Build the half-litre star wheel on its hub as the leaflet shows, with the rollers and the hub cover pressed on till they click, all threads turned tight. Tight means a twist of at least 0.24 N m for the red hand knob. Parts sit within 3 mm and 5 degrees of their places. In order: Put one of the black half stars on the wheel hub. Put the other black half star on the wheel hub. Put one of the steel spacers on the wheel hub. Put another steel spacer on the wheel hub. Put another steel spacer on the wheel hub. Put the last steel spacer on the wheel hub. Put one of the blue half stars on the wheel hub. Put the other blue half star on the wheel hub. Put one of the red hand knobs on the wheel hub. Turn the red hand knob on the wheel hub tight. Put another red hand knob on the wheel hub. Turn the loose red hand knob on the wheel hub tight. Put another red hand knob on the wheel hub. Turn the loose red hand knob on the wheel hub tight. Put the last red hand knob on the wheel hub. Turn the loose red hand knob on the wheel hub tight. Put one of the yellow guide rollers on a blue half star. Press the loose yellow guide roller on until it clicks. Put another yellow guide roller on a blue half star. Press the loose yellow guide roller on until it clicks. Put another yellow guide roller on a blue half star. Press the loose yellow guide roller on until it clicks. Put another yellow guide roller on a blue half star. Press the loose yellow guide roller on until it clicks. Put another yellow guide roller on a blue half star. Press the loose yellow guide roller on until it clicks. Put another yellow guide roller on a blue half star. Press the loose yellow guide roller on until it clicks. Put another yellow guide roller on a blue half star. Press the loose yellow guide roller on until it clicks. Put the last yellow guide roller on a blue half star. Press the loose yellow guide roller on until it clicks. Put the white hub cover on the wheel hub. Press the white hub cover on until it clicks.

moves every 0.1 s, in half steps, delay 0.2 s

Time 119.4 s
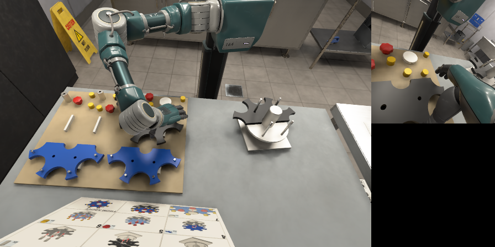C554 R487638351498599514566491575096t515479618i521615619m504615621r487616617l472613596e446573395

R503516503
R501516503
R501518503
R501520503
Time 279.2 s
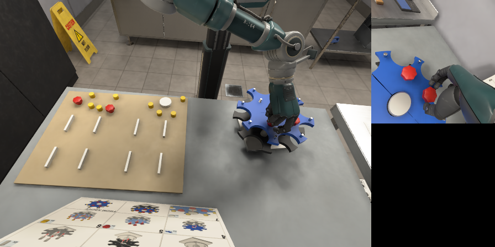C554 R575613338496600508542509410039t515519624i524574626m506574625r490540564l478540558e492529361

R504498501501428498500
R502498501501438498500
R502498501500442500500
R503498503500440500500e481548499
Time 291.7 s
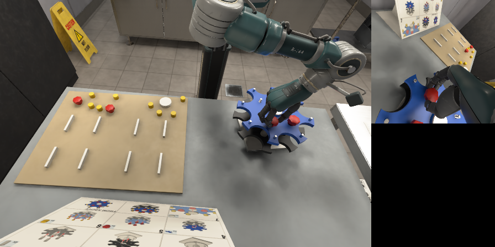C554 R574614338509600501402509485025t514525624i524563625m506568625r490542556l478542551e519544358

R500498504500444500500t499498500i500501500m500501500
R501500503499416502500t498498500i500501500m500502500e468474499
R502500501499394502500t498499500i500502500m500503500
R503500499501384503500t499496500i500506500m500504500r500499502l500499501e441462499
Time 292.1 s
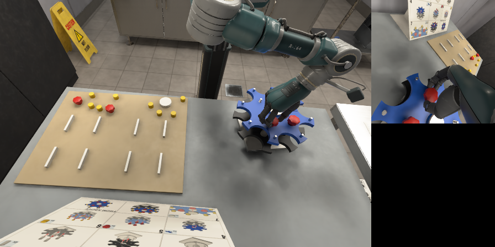C554 R574614338509600503407509465030t516522624i525566625m506569625r490542556l478542551e516543358

R503500499501384503500t500496500i500507500l501498503
R503498499500384500500t501498500i499505500r500499506l501498506e423468511
R504498501500384500500r500499504l500500504
R503498503500382500500t501502500l500499502e422476519
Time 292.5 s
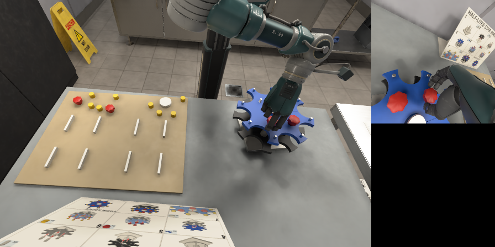C554 R574614338503600509468509406039t514518624i524572625m506573625r490541558l478540553e501534359

R505500504500384500500t500502500r500500502l500500502
R503498503500392500500r500500502e448476519
R503500503500402500500r500500502e473462513
R504498501501414498500r500500502l501500501
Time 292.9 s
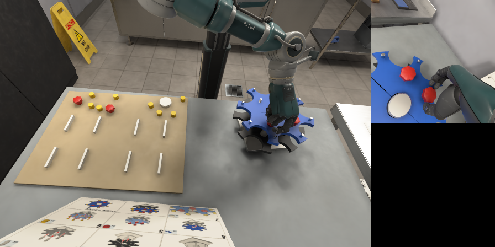C554 R575614338496600509539510408039t515520624i524573625m506573625r490540562l478540557e490531362

R504496501501426498500r500500502e500466504
R501498503500436500500l500500501
R503498503500438500500r500500501l500499501e494516500
R504500506500434500500e481560499
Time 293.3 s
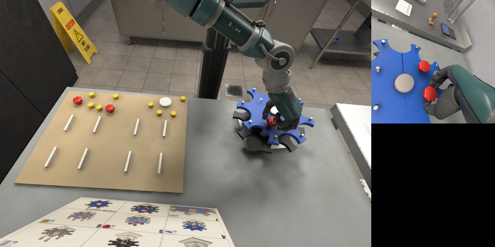C554 R575614338492600505585510449038t515520624i524573625m506573625r490540565l479540559e487523364

R502500505500430500500e476592501
R500500506501428498500e489600502
R502500507500416500500e509596499
R502498505500400500500
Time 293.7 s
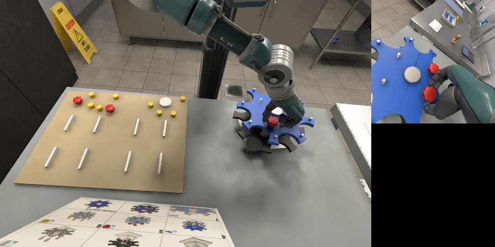C554 R575613338491600501599509492038t515520624i524573625m506573625r490540566l479539560e485532364

R502500507500388500500
R500496504500382500500
R500500506499386502500
R500498504499392502500e585500485
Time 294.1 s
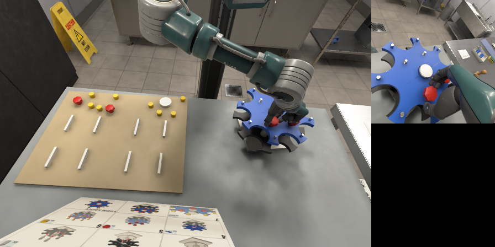C554 R574613338493600495583509556038t515520624i524573625m506573625r490540566l479539560e491547362

R499500504499420502500
R499498502497458501500
hold
hold
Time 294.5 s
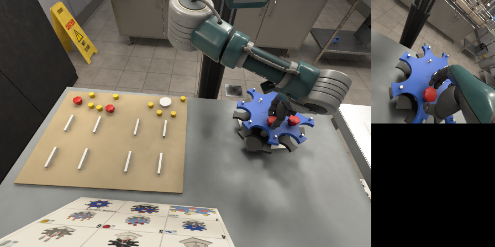C554 R575613339498600492525508597038t515520624i524573625m506573625r490540566l479539560e506548359

hold
hold
Rt500503500i500497500m500497500
R503500503t500505500i500495500m500495500
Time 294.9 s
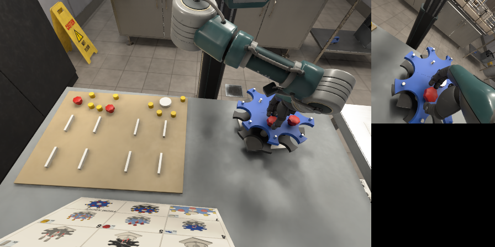C554 R574613339498600491519509598038t515520624i524573625m506573625r490540566l479539560e507548359

R501500503500502500500t500505500i500495500m500495500
Rt500504500i500495500m500495500
R501500503500502500500t500499500i500497500m500498500
R501500503500506500500t501508498i500496499m500496498r500500499l500500499
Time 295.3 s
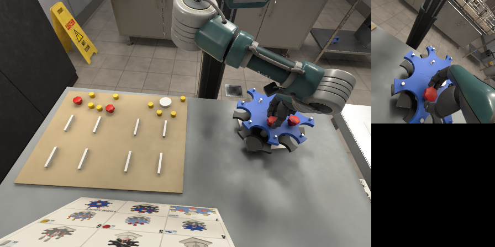C554 R574614339498600491520509598031t515523624i524569625m506569625r490540566l479539560e507548359

R501500503500526500500t502517496i499493498m500493497r500500497l501500497
R502500501500548500500t502524493i499490497m500490496e469498503
R504500501500578500500r500500497l501501497
R504500501500600500500i498489497m499489496r500500497l501501497
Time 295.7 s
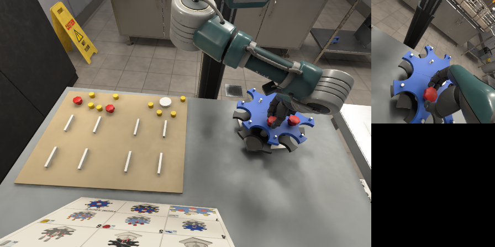C554 R574614339497600491527509596028t515525624i524567625m506568625r490540565l479539558e505549359

R504500501498612499500t503522493e419496520
R504500500498612499500r500500497l500500498
R505500498500604500500e440468518
R503500497501596498500i498488497r500501497l500500498e457456511
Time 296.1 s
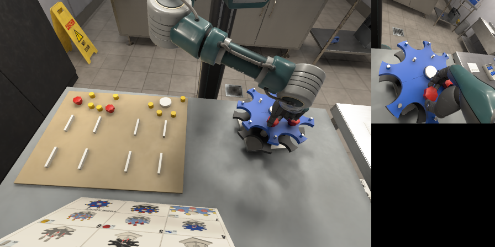C554 R574614339492600495580509560026t514526624i524567625m506568625r490540561l479540555e492548362

R503500497498588499500
R501500496498580499500
R501500496498574499500r499501498l500501499e493466502
R501502498500574500500
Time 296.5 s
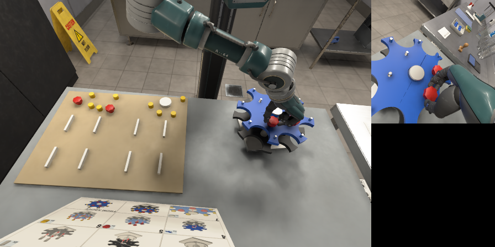C554 R575614339491600501599509488026t516526624i524567625m505567625r490541558l479540552e482539365

R501502498499576502500
R501502498499580502500m500491497r500502499l500501499
R499502497499590502500e520522493
R499502497500602500500e537524487
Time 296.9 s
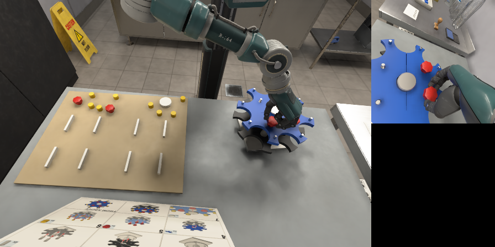C554 R575614339493600506583509446026t516525624i524567625m505566625r490542556l478541552e482536365

R499502497497612501500
R499500497497616501500e573526479
R499500497499618502500
R498500499499616502500e584524483
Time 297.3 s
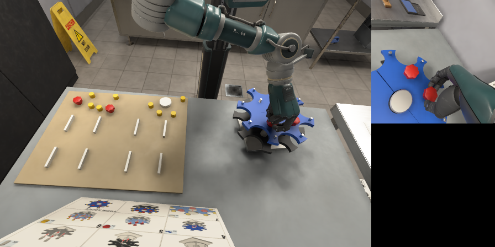C554 R575614339498600509530509405026t516525624i523567625m506566625r490543556l478542551e488541362

R499500502501614503500
R499500502501608503500e576524493
R499500504501584503500e558502494
R499500504499544502500
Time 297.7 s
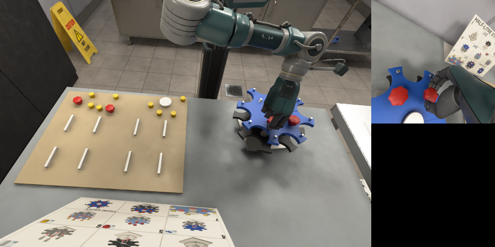C554 R575614338506600507451509413026t514524624i523566625m505566625r490543556l478542551e504546359

hold
hold
R501500503501498503500t503519495i499492498m500493498
R503500503501492503500t501507498i500497499m500497499
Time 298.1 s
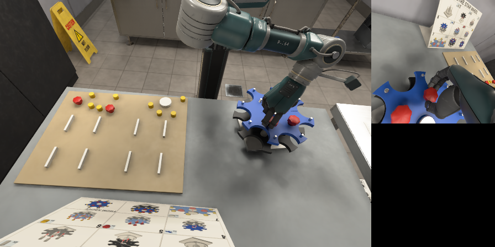C554 R575614338508600504423509437026t513524624i523566625m505566625r490543556l478542551e511546358

R504498501502472501500t500499500i500501500m500501500
R502500501502448501500t500499500i500501500m500501500
R502500501501420503500t500498500i500502500m500502500e456474502
R503500503501400503500t499499500i500503500m500502500
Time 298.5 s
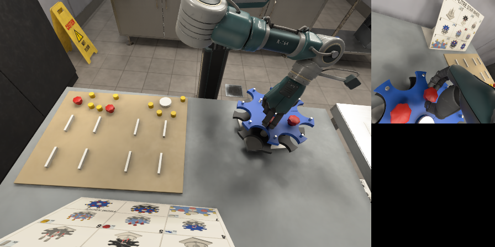C554 R575614338507600505428509431029t514523624i524567625m505567625r490543556l478542551e510546358

R501498503500390500500t499497500i500505500m500504500r500499501l500500501e425466512
R501500503500386500500t500497500i500505500m501504500r500498504l500499504
R504498501500386500500t501498500l500499503
R503500503500388500500t501501500m501502500r500499506l501498505e435478520
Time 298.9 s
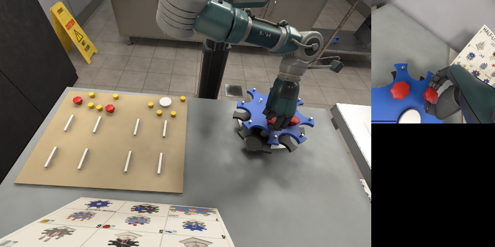C554 R575614338501600509495509401036t513520624i524571625m505571625r490543556l478542551e494538360

R503500503500396500500t501501500l500500503
R503498503500402500500t501501500r500500504l500500503
R503498503500412500500r500500502l500500502e489460506
R502498501500424500500r500500502
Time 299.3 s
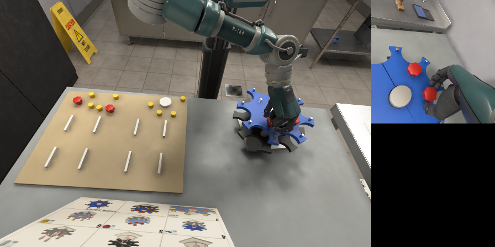C554 R575614339495600507559509420039t514519624i524573625m506573625r490541562l478540556e485535363

R504498501500430500500l501500501
R503498503500430500500r500500502l501500501
R502498505501428498500r500499501e494556500
R502500507500426500500l500499501
